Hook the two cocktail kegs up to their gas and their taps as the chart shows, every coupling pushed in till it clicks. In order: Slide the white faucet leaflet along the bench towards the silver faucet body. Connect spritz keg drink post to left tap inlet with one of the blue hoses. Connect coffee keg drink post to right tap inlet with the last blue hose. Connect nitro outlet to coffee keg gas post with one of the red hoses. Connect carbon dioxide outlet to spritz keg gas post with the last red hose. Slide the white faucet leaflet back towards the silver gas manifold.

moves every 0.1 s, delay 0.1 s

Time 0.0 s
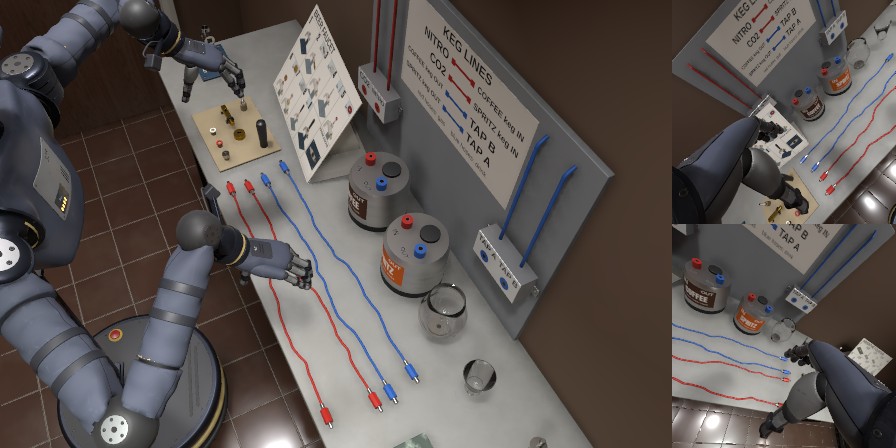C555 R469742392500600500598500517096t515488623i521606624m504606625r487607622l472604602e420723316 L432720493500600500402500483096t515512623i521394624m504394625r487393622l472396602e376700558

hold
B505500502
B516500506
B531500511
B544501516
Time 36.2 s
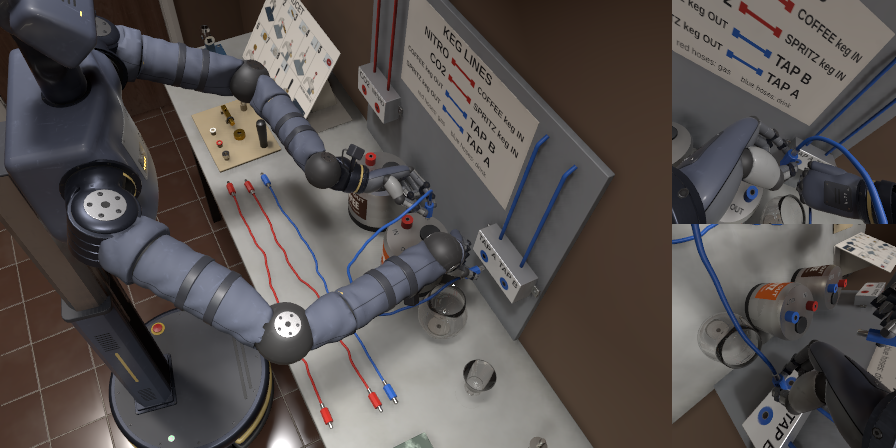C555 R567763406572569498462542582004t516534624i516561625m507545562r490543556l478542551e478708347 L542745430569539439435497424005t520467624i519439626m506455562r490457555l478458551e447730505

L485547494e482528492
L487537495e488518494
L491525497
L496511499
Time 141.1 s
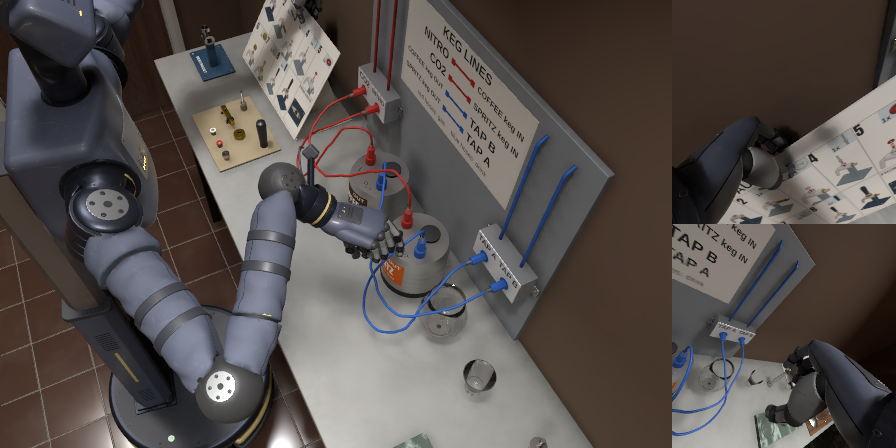C555 R516716389528595488595471486042t515508624i515585625m506544574r490540567l479539560e461701323 L478758612487599493412485456007t515466624i521442625m504445625r487447622l472444610e393686573

Lt500500499i500504500m500504500l501498499
Lt500500499i500505500r500501499
Li500505500m500501500
Lt500492499i500501499m500501499r500502499
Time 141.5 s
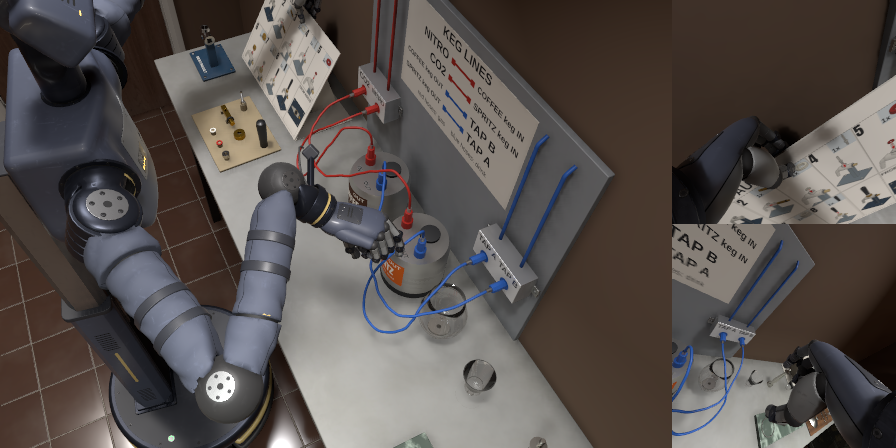C555 R516716389528595488595471486042t515508624i515585625m506544574r490540567l479539560e461701323 L478758611486599492412485456003t515466624i521447625m504449626r487448622l473443609e392686573

Lt501484495i500504497m500503498
Lt502477492i500507496m500506497r501504498
Lt503477491i499509496m500507496r501505498
Lt502479492i499509496
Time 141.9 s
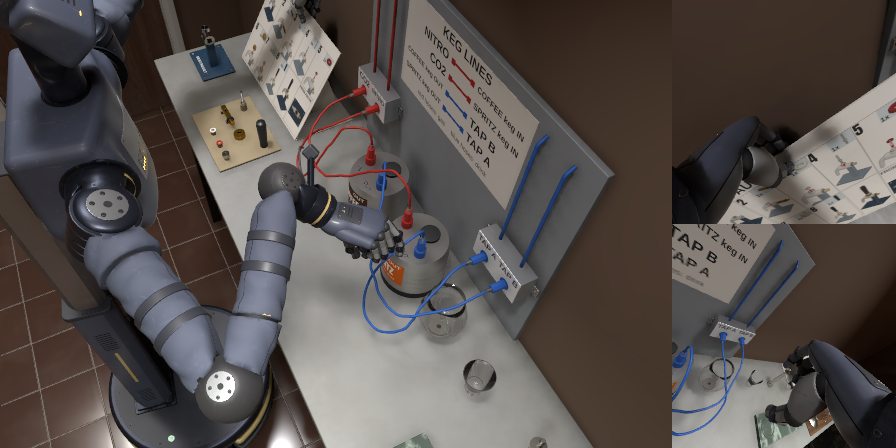C555 R516716389528595488595471486042t515508624i515585625m506544574r490540566l479539560e461701323 L478758611486599492412484456000t515462624i520448624m503449625r487448622l473442609e392686573

Ll500501500
Lr501506497
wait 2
L501499497500500500500
L503499494500501500500
L505500488501503500500
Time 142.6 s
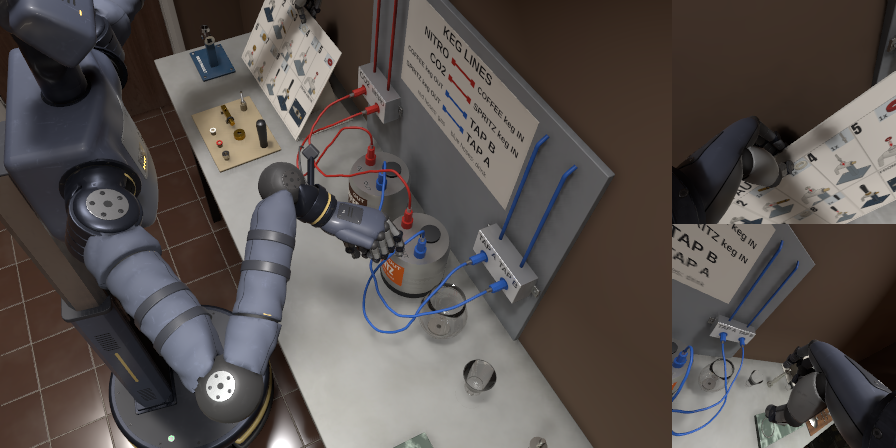C555 R516716389528595488595471486042t515508624i515585625m506544574r490540567l479539560e461701323 L478758610486599492411484457000t515462624i520448624m503449625r487448622l473443609e393686573

L507500482501505500500
L507500478500506500500
L508499477500506500500
L508500476500506500500
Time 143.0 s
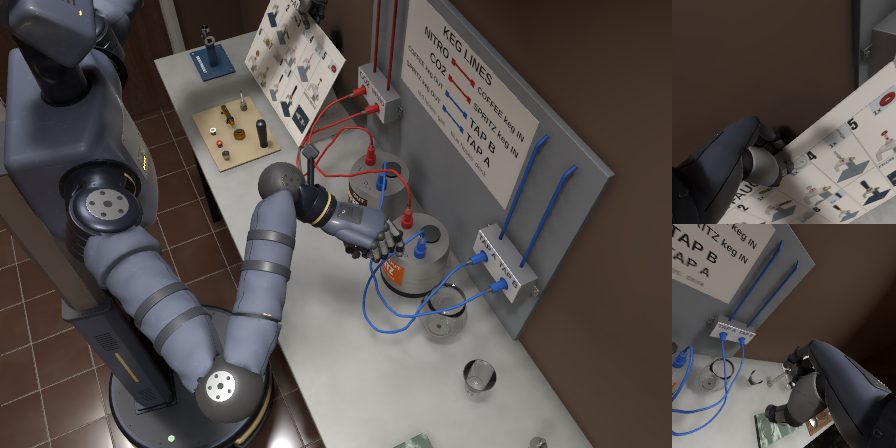C555 R516716389528595488595471486042t515508624i515585625m506544574r490540566l479539560e461701323 L481758602485599494408484465000t515461624i520448624m503449625r487449622l473443609e393686573

L508500476500505500500
L507500476500505500500
L506499476500505499500e502497500
L506499478500505499500e501494499
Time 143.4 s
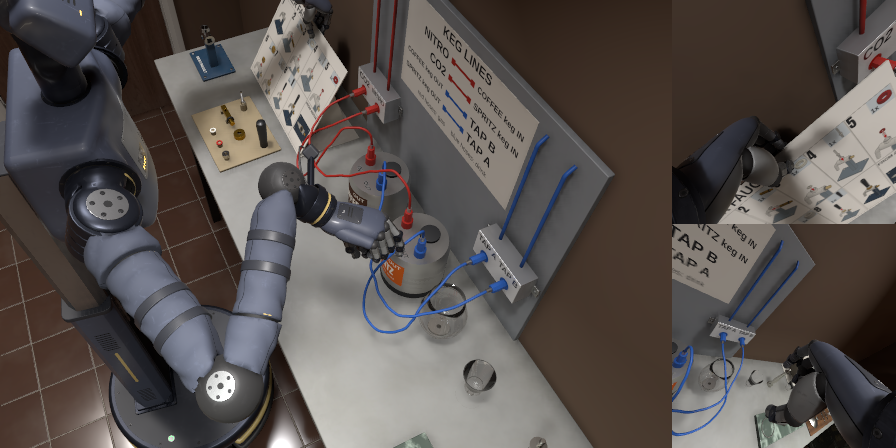C555 R516716389528595488595471486042t515508624i515585625m506544574r490540567l479539560e461701323 L485758592485599495405484472000t515461624i520447624m503449625r487449622l473443609e393685573

L505500480500504500500e504496499
L504500485500503500500e501499499
L502500491501502500500
L501499496
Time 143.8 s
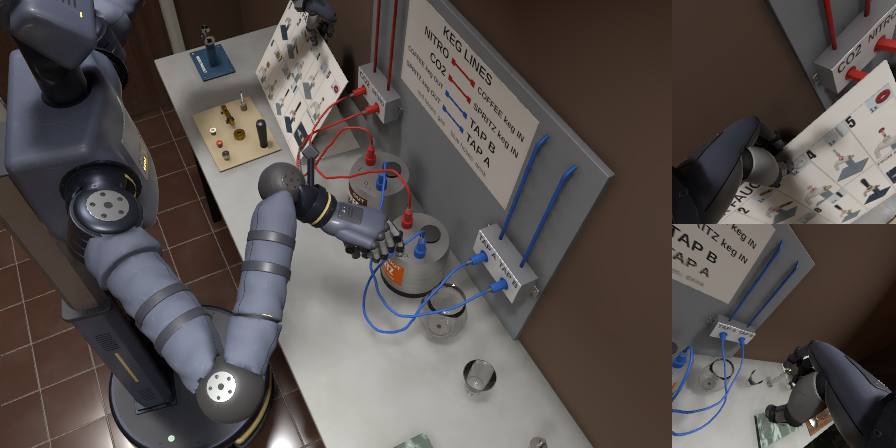C555 R516717389528595488595471486042t515508624i515585625m506544574r490540567l479539560e461701323 L487758585485599496404485477000t515461624i520447624m503449625r487449621l473443609e394684573

L500500498
L500500499
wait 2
L499500498500501500500
L498500496
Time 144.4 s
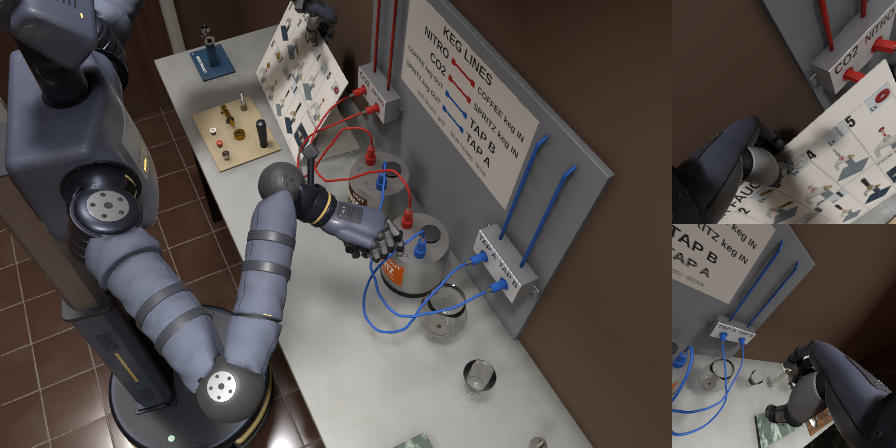C555 R516716389528595488595471486042t515508624i515585625m506544574r490540567l479539560e461701323 L487758585485599496404485477000t515461624i520447624m503449625r487449621l473443609e394684573

L496499494500502500500
L495499491500503500500
L497500490
L499500489500502500500t501481492i500511495m502508496r501503499
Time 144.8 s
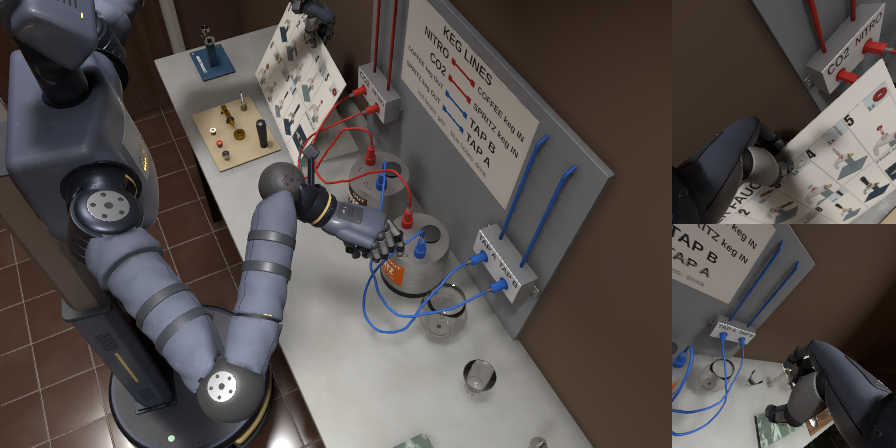C555 R516716389528595488595471486042t515508624i515585625m506544574r490540567l479539560e461701323 L485758582485599496403484481000t515461624i520447625m503449625r487450621l473443609e393684573

L502499489501503500500
L504499489
L505499490500502500500
L505499490500502500500
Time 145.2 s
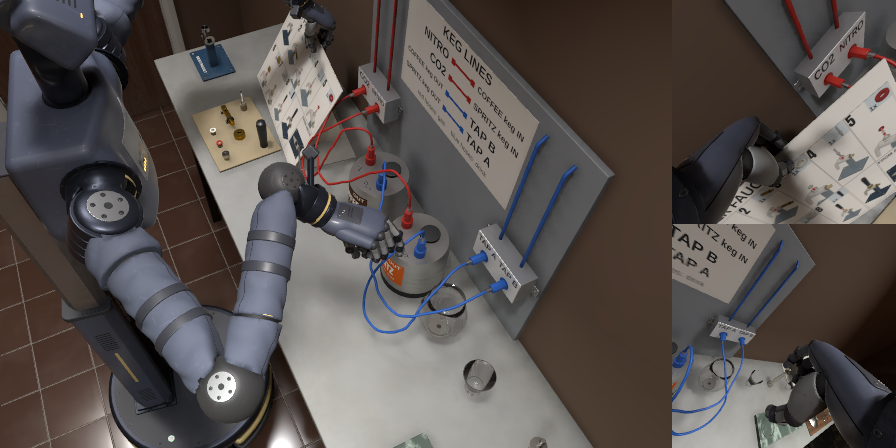C555 R516716389528595488595471486042t515508624i515585625m506544574r490540567l479539560e461701323 L486758578485599497403484483000t516461624i522447624m505449625r488449622l473443609e394684573

L505499489500502500500
L505499489
L505500490500502499500
L504500491
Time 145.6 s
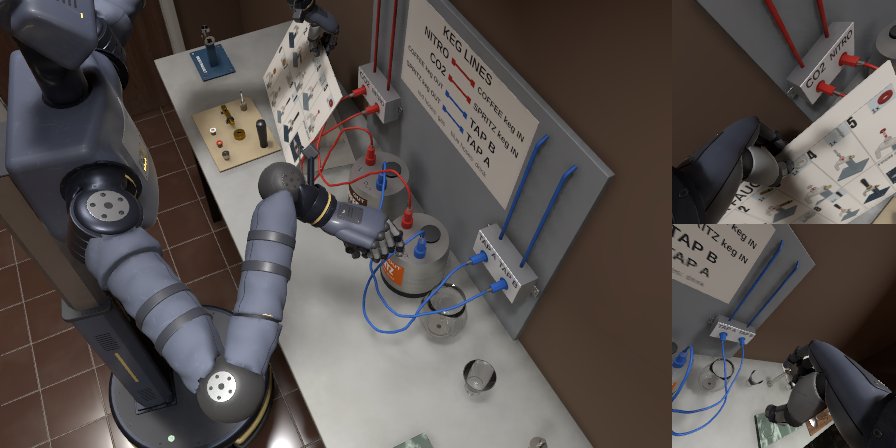C555 R516716389528595488595471486042t515508624i515585625m506544574r490540567l479539560e461701323 L488758573484599497402484486000t516461624i522447624m505449625r488449622l473443609e396684572

L503499493500501500500
L502499495t500481492m500507497r501505498
hold
hold
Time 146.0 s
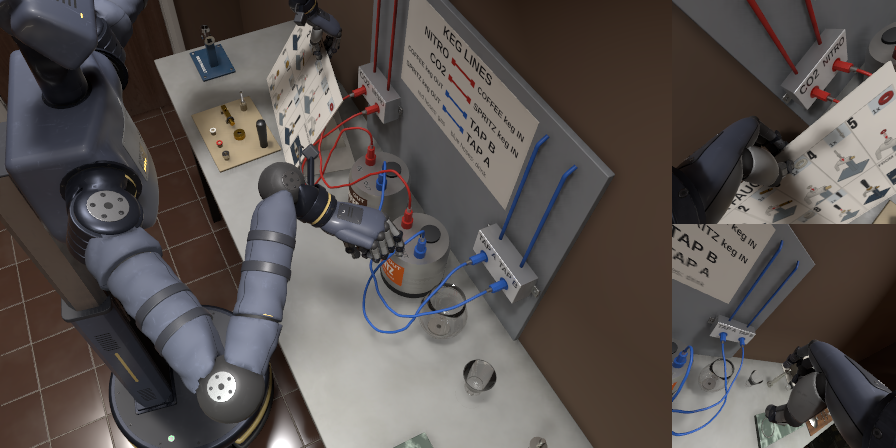C555 R516716389528595488595471486042t515508624i515585625m506544574r490540567l479539560e461701323 L490758571484599497402484488000t516461624i522447624m505449626r488449622l473443609e397684572

hold
L500499499
L501499498
L502499497
L503500497
L502500497
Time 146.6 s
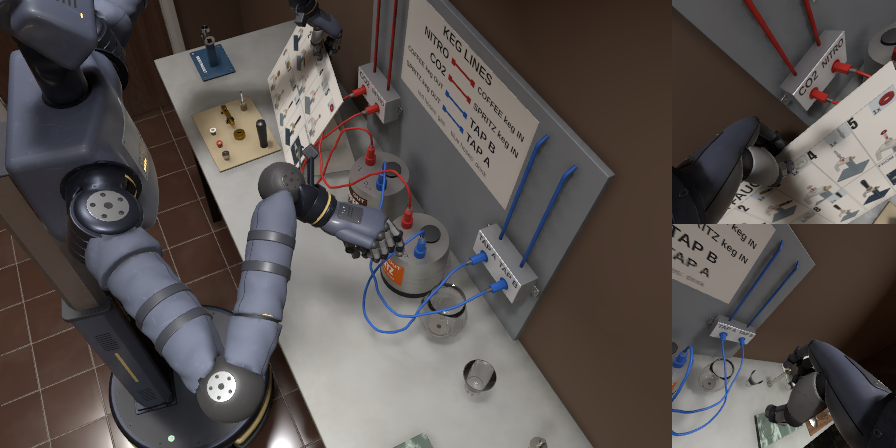C555 R516716389528595488595471486042t515508624i515585625m506544574r490540566l479539560e461701323 L490758570484599497402484488000t515461624i522447624m504449626r488449622l473443609e398684572

L501499497
L501499498
Lt500485494i499507497m500506497r500504498
Lt500495498i500502499m500502499r500501499
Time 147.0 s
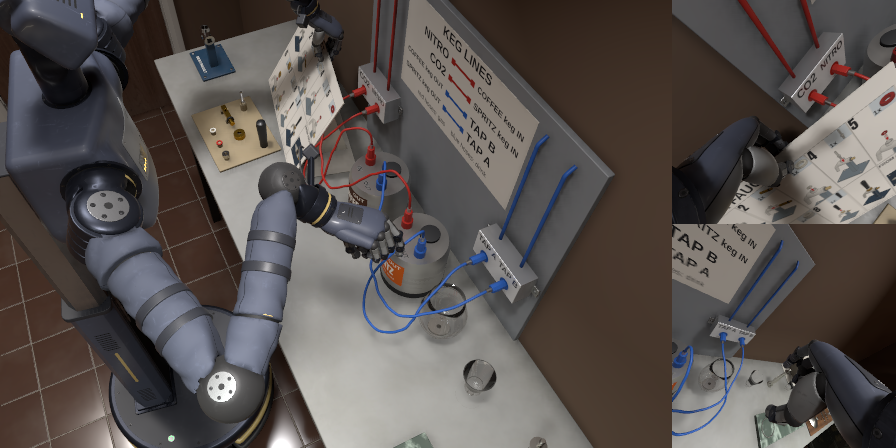C555 R516716389528595488595471486042t515508624i515585625m506544574r490540566l479539560e461701323 L491758569484599497402484488000t515461624i522448624m504449626r488449622l473443609e398684572

Lt500501500i500499500m500499500r500499500l500499500
Lt500502500i500498500m500498500r500498500l500497500
Lt500503500i500497500m500497500r500497500l500496500
Lt500503500i500496500m500496500r501496500l500495500
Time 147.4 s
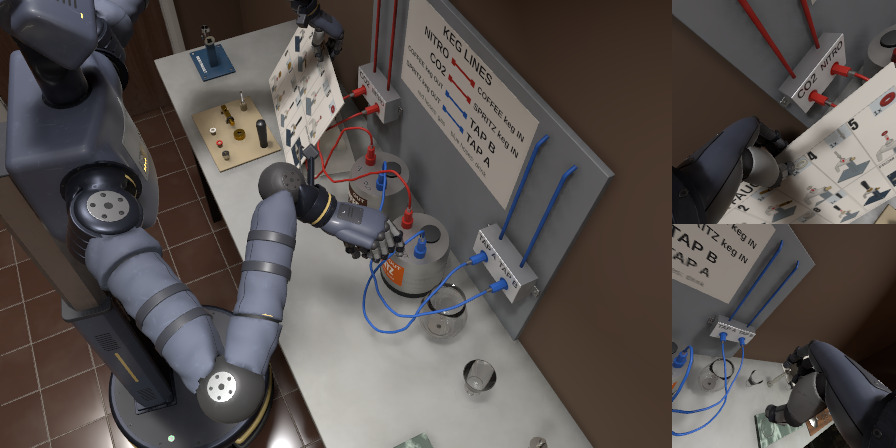C555 R516716389528595488595471486042t515508624i515585625m506544574r490540567l479539560e461701323 L491758569485599497402484488003t515464624i522445624m504447626r487447622l473441609e398684572

Lt500511500i500487501m500485500r501487500l499489500
Lt500514500i500484501m500485499r500484500l499487500
Lm500486499r500488499l500489500
Lm500492500r500491500
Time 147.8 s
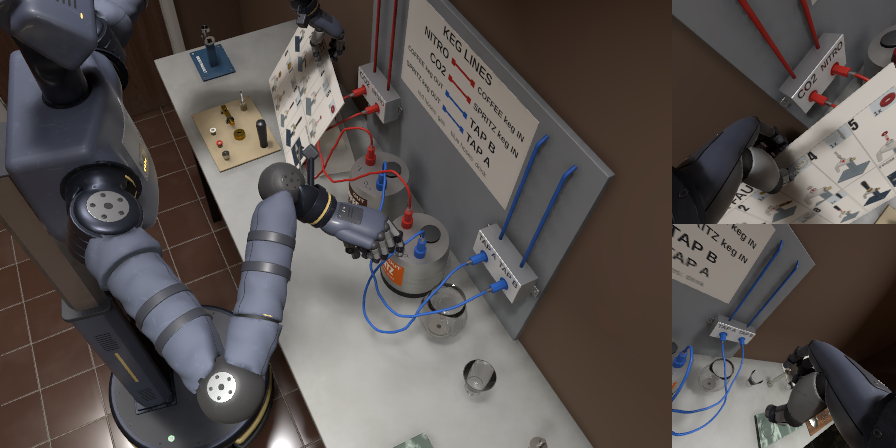C555 R516716389528595488595471486042t515508624i515585625m506544574r490540567l479539560e461701323 L491758569485599497402484488029t515476624i522431625m504433625r488433622l472428609e398684572

Li499498500r500495500
hold
L500499500
L500496500i500499500
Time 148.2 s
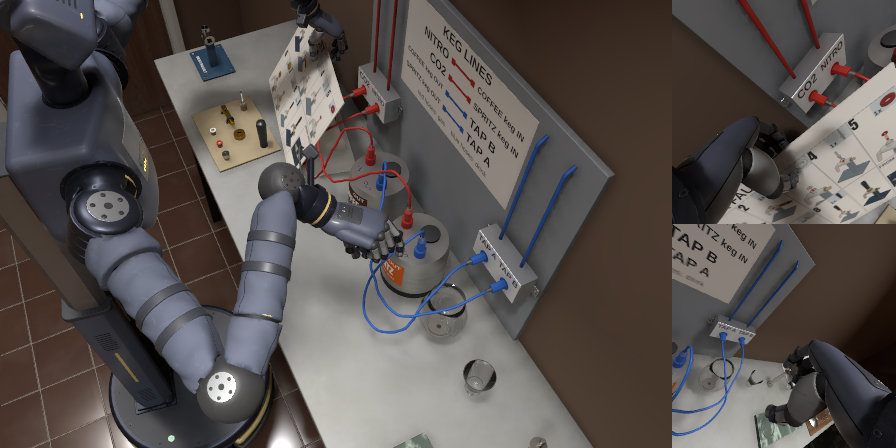C555 R516716389528595488595471486042t515508624i515585625m506544574r490540567l479539560e461701323 L491758569485599497402484488037t515479624i521428625m504427625r488427622l473425609e398684572

L501491500
L501480500
L501470500e497488500
L497464499e492486501
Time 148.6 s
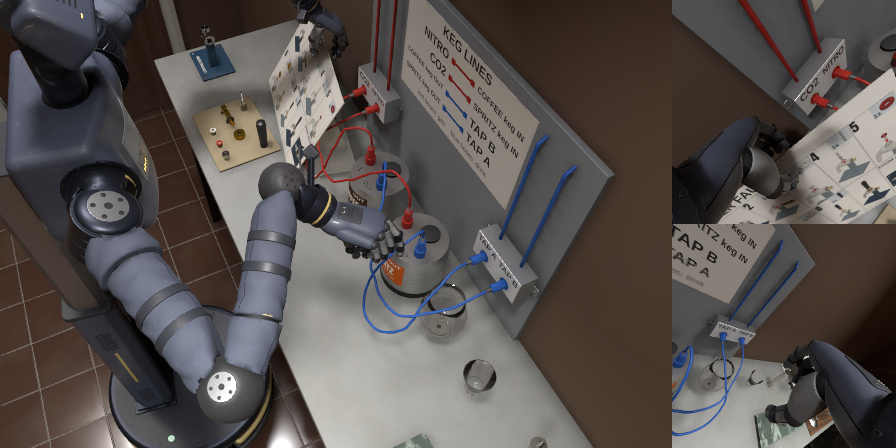C555 R516716389528595488595471486042t515508624i515585625m506544574r490540567l479539560e461701323 L491752569485599497402485488038t515480624i521427625m504427625r488427622l473425609e397681572

L490463497500499500500e487487502
L477468494500498500500e474494505
L466474491500496500500e466499506
L459481489500495500500
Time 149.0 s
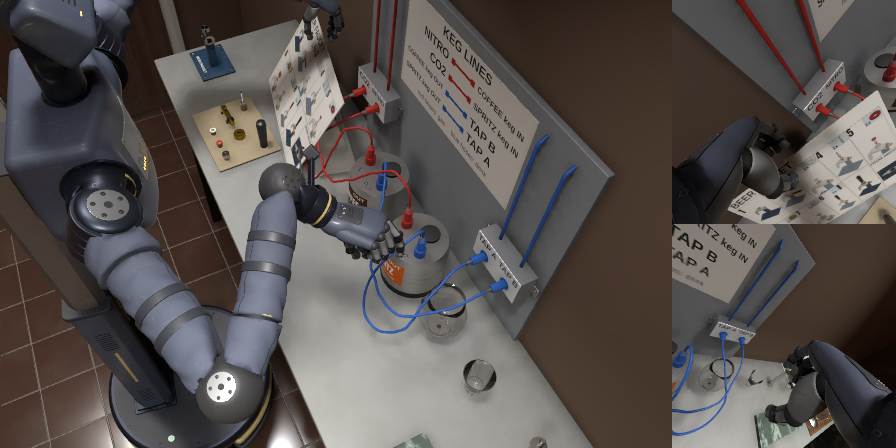C555 R517717389528595488595471486042t515508624i515585625m506544574r490540567l479539560e461701323 L485737567485599497402485485038t515480624i521427625m504427625r488427622l473425609e386678573

L456485488500495501500
L456487488500495501500
L456488487499495501500
L457488487499495501500
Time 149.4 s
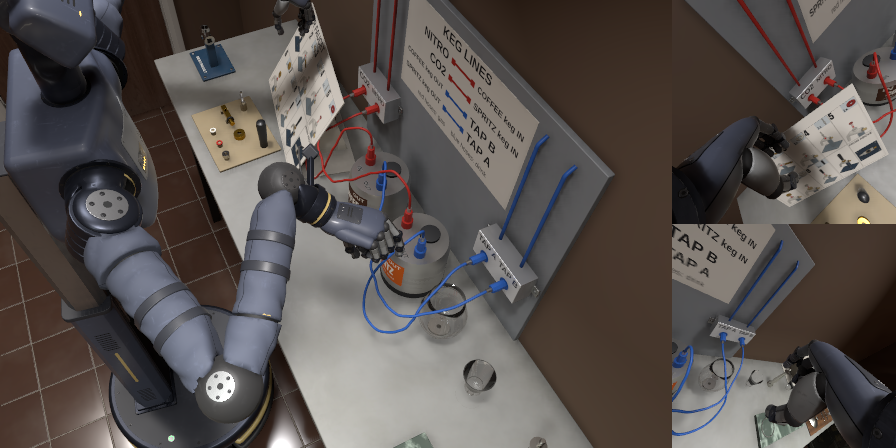C555 R516716389528595488595471486042t515508624i515585625m506544574r490540567l479539560e461701323 L466731562486599497404485478038t515480624i521427625m504427625r488427622l473425609e368683574

L458488488500495501500
L467490491500497501500
L478494494500498501500
L490497497
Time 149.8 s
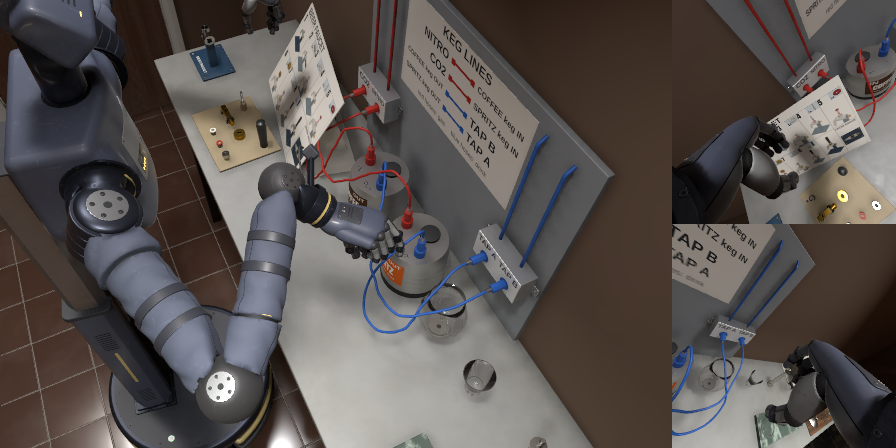C555 R516716389528595488595471486042t515508624i515585625m506544574r490540567l479539560e461701323 L450726557486599496405485472038t515480624i521427625m504427625r488427622l473425609e356689572

hold
hold
hold
hold
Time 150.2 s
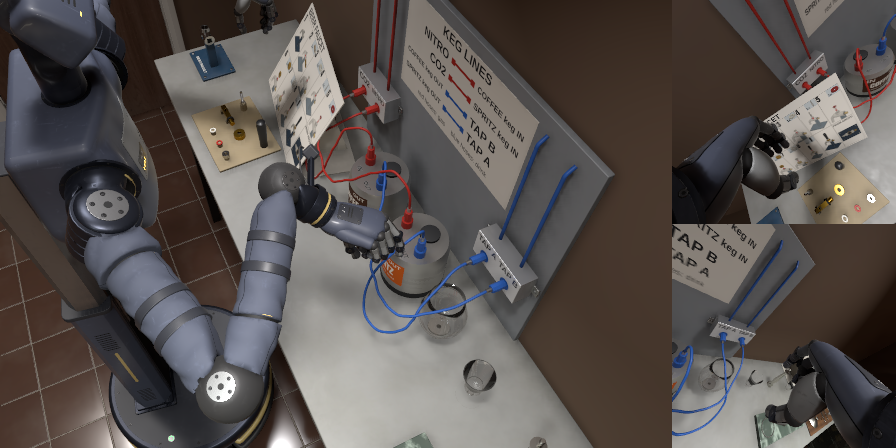C555 R516717389528595488595471486042t515508624i515585625m506544574r490540567l479539560e461701323 L449726557485599496405485471038t515480624i521427625m504427625r488427622l473425609e356689572

hold
hold
hold
hold
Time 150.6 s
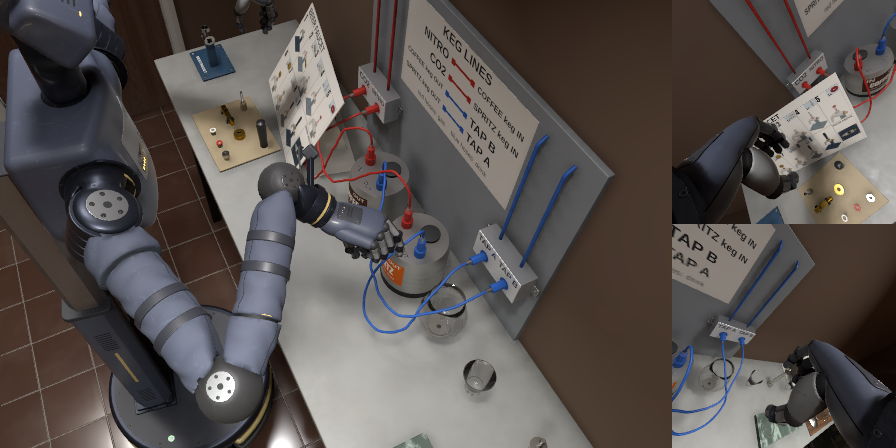C555 R516716389528595488595471486042t515508624i515585625m506544574r490540567l479539560e461701323 L449726557485599495405484471038t515480624i521427625m504427625r488427622l473425609e356689572

hold
hold
hold
hold
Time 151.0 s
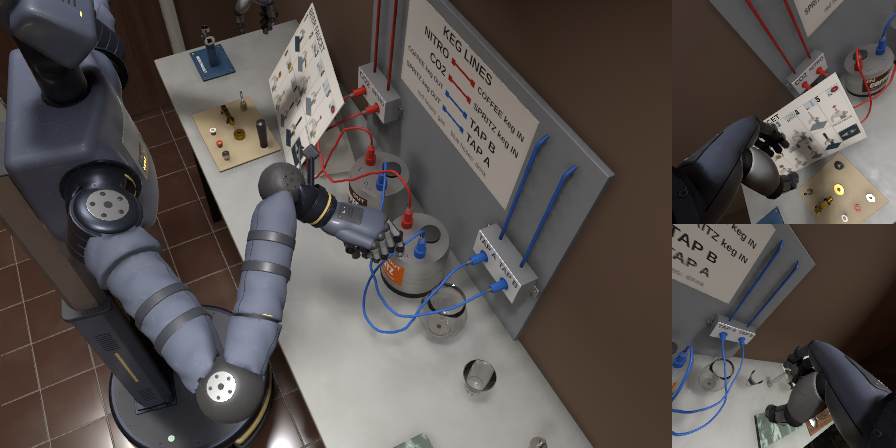C555 R516716389528595488595471486042t515508624i515585625m506544574r490540567l479539560e461701323 L449726557485599495405484471038t515480624i521427625m504427625r488427622l473425609e356689572

hold
hold
hold
hold
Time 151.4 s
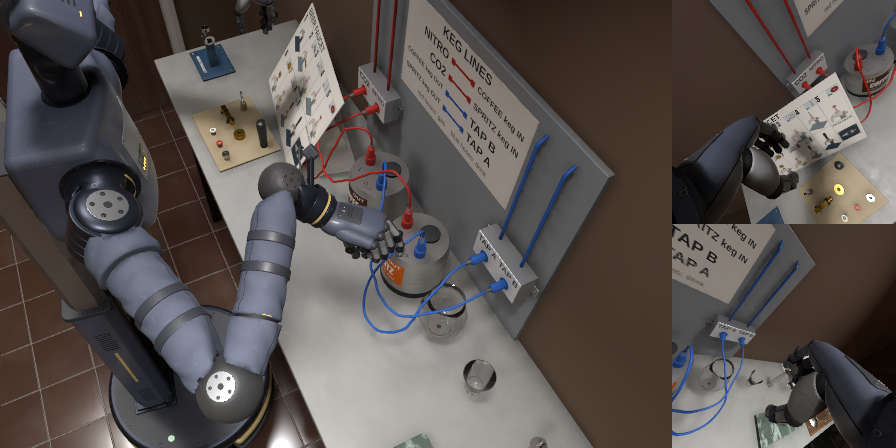C555 R516716389528595488595471486042t515508624i515585625m506544574r490540567l479539560e461701323 L449726557485599495405484471038t515480624i521427625m504427625r488427622l473425609e356689572

done
